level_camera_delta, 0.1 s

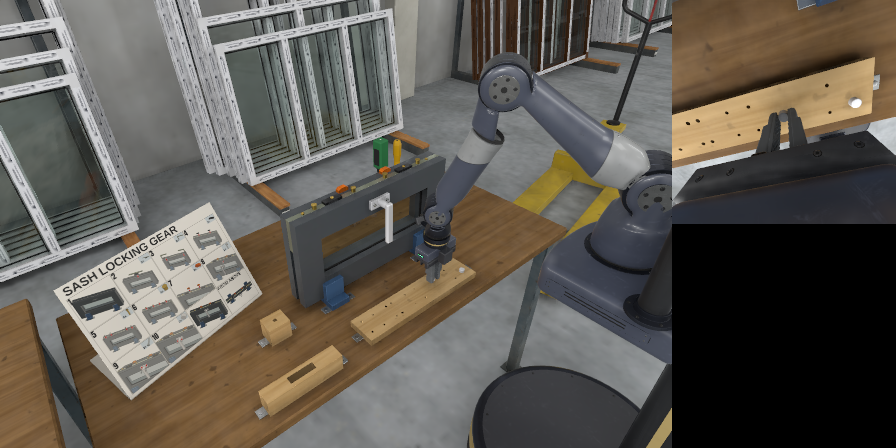R 222 837 924, 1 100 2, 79 -2 61, 14. Base. Camera 1629, -3 57 82, 100 6 0

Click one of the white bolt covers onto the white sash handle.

R500487501513491498486 B500500500
